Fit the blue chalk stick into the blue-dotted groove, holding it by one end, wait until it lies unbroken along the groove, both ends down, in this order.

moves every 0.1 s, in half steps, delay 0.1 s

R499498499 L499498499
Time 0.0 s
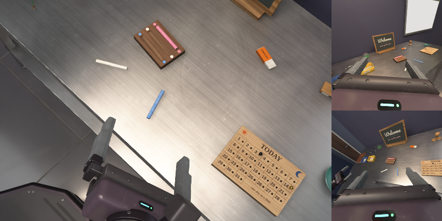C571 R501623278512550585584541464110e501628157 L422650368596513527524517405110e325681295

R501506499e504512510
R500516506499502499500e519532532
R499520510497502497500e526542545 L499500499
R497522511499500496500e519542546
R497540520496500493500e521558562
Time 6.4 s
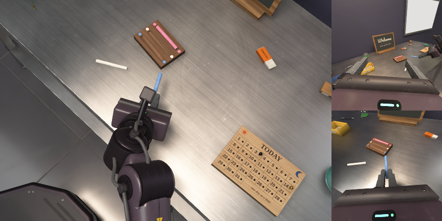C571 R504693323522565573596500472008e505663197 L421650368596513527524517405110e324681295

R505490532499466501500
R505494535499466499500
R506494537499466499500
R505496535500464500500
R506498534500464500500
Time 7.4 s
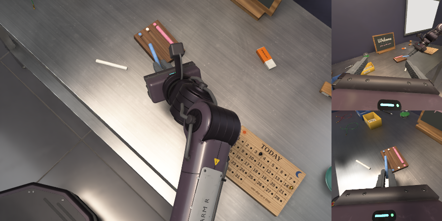C571 R508692344471567569592500539008e509651228 L422650368596513527524517405110e324681295

R505506527500470500500
R505506521500476500500
R503504514500484500500
R502502507499490499500
R501500501
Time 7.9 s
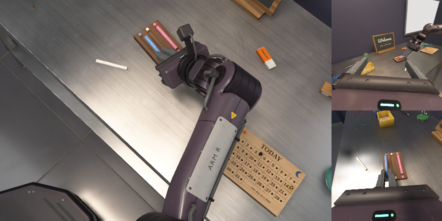C571 R509694351456566560581500559008e506641243 L421650368596513527524517405110e324681295

hold
hold
hold
hold
R497498494
R498500493
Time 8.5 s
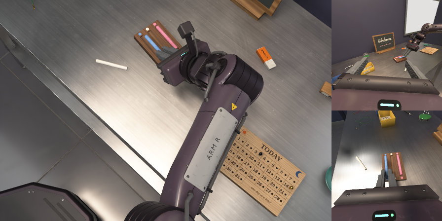C571 R509694352455567559580500560008e505639246 L421650368596513527524517405110e324681295

hold
R499498496
hold
hold
R492502503
R487506510
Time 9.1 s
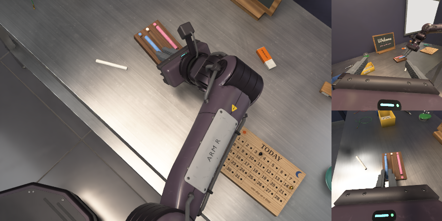C571 R509695352455567559580500560008e505640246 L421650368596513527524517405110e324681295

R487512510
R492516509
R493516504
R496510499
R499506496
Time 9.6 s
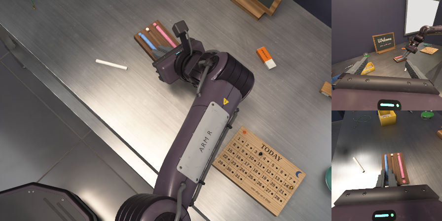C571 R507699355455567559580500560008e502640249 L421650368596513527524517405110e324681295

R500502494
hold
hold
hold
R499498496501500501507
hold
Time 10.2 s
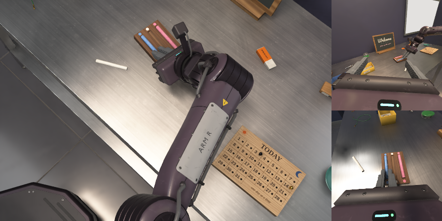C571 R507700355455567559580500560008e502640249 L421650368596513527524517405110e324681295

hold
hold
hold
hold
R499494496
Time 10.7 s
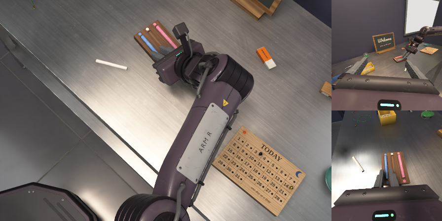C571 R507700355455567559580500560015e502640249 L421650368596513527524517405110e324681295

R499486496
R501468493500500500540
R503450489500500500540
R510434481501500499540
R517424471500500500540e528466468
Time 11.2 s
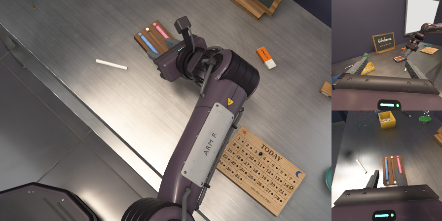C571 R508689353455567560580500560058e505638245 L421650368596513527524517405110e324681295

R521424464500500500540e533456466
R522430463500500500538e526460470
R521446467e519466480
R515462476e511474486
R508478483
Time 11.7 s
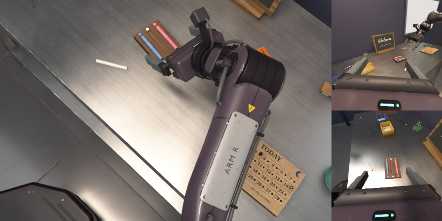C571 R514674345456567560580500560110e512630237 L421650368596513527524517405110e324681295

R503490491
hold
hold
hold
hold
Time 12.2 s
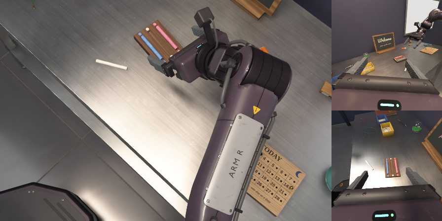C571 R515672344455567559580500560110e513628236 L422650368596513527524517405110e324681295

hold
hold
hold
hold
hold
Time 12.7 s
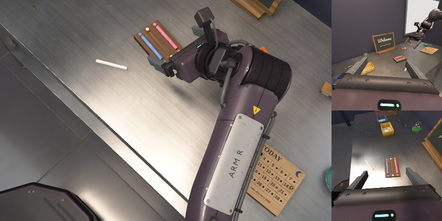C571 R515672344455567559580500560110e513628236 L421650368596513527524517405110e324681295

hold
hold
hold
hold
hold
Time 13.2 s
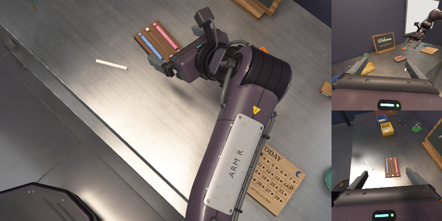C571 R515672344455567559580500560110e513628236 L421650368596513527524517405110e324681295

hold
hold
hold
hold
hold
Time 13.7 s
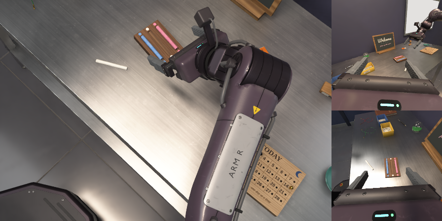C571 R515672344455567559580500560110e513628236 L421650368596513527524517405110e324681295

done
